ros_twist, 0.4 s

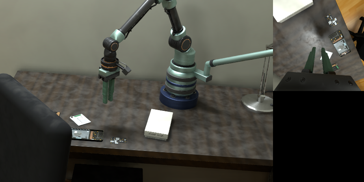R 400 -45 117, -1 0 -100, 100 10 -1, 20. Camera 1483 1115 990, -65 -60 -46, -71 70 8

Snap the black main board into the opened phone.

twist: {linear: {x: 0.052, y: 0.161, z: -0.102}, angular: {x: -0.01, y: 0.00, z: -1.41}}
gripper: {position: 0.020}
